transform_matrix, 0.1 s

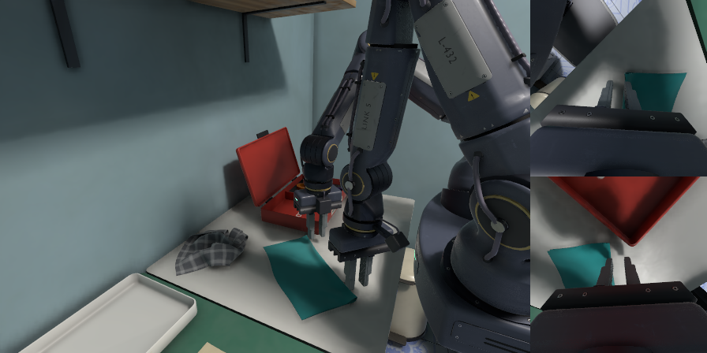R 410 -2 35, 0 0 -100, -71 -70 0, 20. L 275 134 36, 0 0 -100, 71 71 0, 20. Base. Camera 190 631 451, 47 -81 -36, -87 -49 -4
right matrix: 0.700 -0.715 0.003 0.410 -0.715 -0.700 -0.003 -0.002 0.004 -0.001 -1.000 0.035; gripper: 0.020
left matrix: -0.708 0.706 -0.001 0.275 0.706 0.708 -0.003 0.134 -0.001 -0.002 -1.000 0.036; gripper: 0.020
base: 0.000 0.000 0.000

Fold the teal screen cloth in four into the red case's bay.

right matrix: 0.700 -0.714 0.002 0.406 -0.714 -0.700 -0.004 -0.004 0.004 0.001 -1.000 0.065
left matrix: -0.709 0.706 -0.001 0.272 0.706 0.708 -0.004 0.131 -0.002 -0.004 -1.000 0.065
